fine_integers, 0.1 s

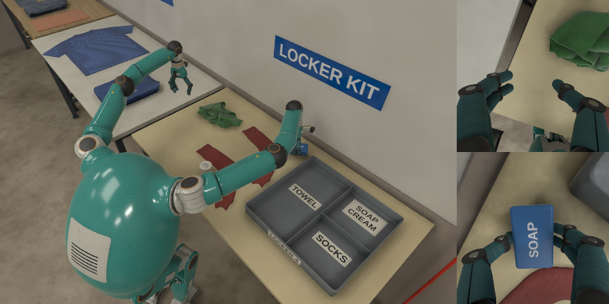R 669 -440 830, 5 -19 -98, -97 -24 0, 54, tips 0 -35 145, 12 35 146, -12 35 146. L 676 209 966, 0 0 -100, 3 -100 0, 63, tips 0 40 146, 12 -40 146, -12 -40 146. Base. Camera -372 -645 1856, 61 34 -72, 46 -89 -3
66908,-43995,82976,23721,-18552,2351,5366,0,-3533,14490,1152,3547,14632,-1151,3538,14631,67576,20945,96571,31373,479,-4,6276,0,4027,14562,1151,-3959,14650,-1152,-3959,14650,0,0,0

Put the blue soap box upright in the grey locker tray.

66908,-43995,86376,23717,-18558,2358,3873,0,-597,13522,1151,1050,14036,-1151,1043,14034,67555,20968,96596,31370,480,3,6289,0,4032,14555,1152,-3970,14642,-1151,-3971,14642,1,0,0
